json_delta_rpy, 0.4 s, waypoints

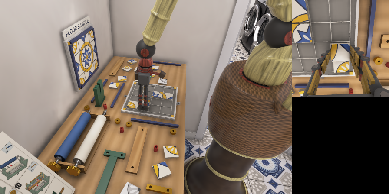R 521 114 61, 0 -1 -100, -18 98 -1, 54. Base. Camera 283 794 646, 25 -75 -62, -94 -34 3

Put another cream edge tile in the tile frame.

{"arm": {"position": {"x": 0.7, "y": 2.7, "z": -3.3}, "rotation": {"roll": 0.4, "pitch": 0.0, "yaw": -0.2}, "grip": 0.34}}
